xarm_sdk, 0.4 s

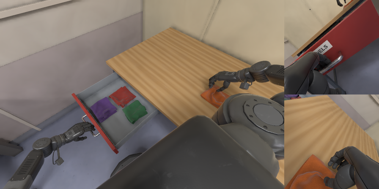R 174 -649 857, 0 -1 -100, 98 17 0, 29, tips 15 25 125, 21 68 126, 4 69 126, -13 69 122, -28 71 109. L 423 92 673, 6 -42 -91, -13 90 -42, 56, tips 15 -11 124, 21 -82 126, 4 -82 125, -13 -83 122, -28 -85 109. Base. Head -34 54. Camera 56 -43 1417, 47 -33 -82, -56 -83 1
right.set_servo_cartesian([173.5, -649.1, 856.8, -179.8, 0.5, 100.0])
right.set_gripper_position(255)
right.move_thumb(14.8, 24.8, 124.7)
right.move_index(21.2, 68.3, 125.7)
right.move_middle(4.0, 68.9, 125.7)
right.move_ring(-12.8, 69.4, 121.9)
right.move_little(-27.8, 71.3, 109.2)
left.set_servo_cartesian([422.9, 92.2, 673.1, -155.1, 0.2, -171.9])
left.set_gripper_position(497)
left.move_thumb(14.6, -11.0, 124.4)
left.move_index(20.9, -82.1, 125.6)
left.move_middle(4.2, -82.2, 125.1)
left.move_ring(-12.9, -82.6, 121.9)
left.move_little(-27.8, -84.9, 109.0)
base.move(0.0, 0.0, 0.0)
head.move(-34.4, 54.4)

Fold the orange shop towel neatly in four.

right.set_servo_cartesian([164.6, -653.2, 865.7, -180.2, 0.1, 99.9])
right.set_gripper_position(330)
right.move_thumb(14.7, 21.8, 124.7)
right.move_index(21.2, 72.1, 125.8)
right.move_middle(3.9, 72.1, 125.8)
right.move_ring(-12.8, 72.5, 122.0)
right.move_little(-27.8, 74.6, 109.3)
left.set_servo_cartesian([422.9, 91.8, 673.1, -155.1, 0.1, -171.9])
left.set_gripper_position(499)
left.move_thumb(14.7, -10.9, 124.4)
left.move_index(20.9, -82.0, 125.6)
left.move_middle(4.2, -82.3, 125.1)
left.move_ring(-12.9, -81.9, 122.0)
left.move_little(-27.8, -85.5, 109.3)
